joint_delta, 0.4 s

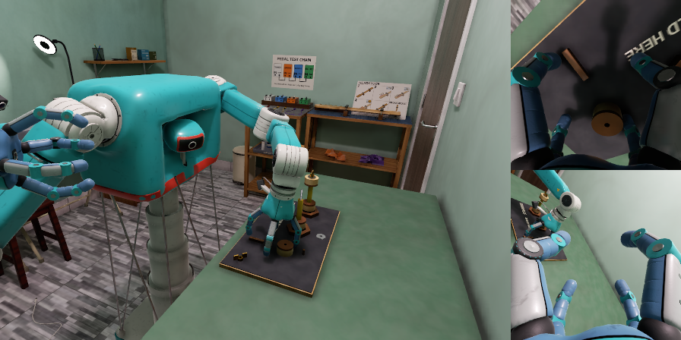R joints -16 41 74 128 130 -82 62, 237 -442 328, 72 69 -7, 69 -72 -1, 76, tips 0 -45 123, 44 0 123, 0 44 123, -44 0 123. L joints 83 -5 -65 49 -100 92 166, 424 -116 35, -15 -2 -99, -14 99 0, 99, tips 0 56 123, 56 0 123, 0 -56 123, -57 0 123. Torso joints 442. Base. Camera 603 -717 469, -33 87 -37, 93 37 3

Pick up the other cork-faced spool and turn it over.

Rt500500500i500500500m500500500r500500500 L502497501500501501502497t500497500i498500500m500502500r502500500 B500500500
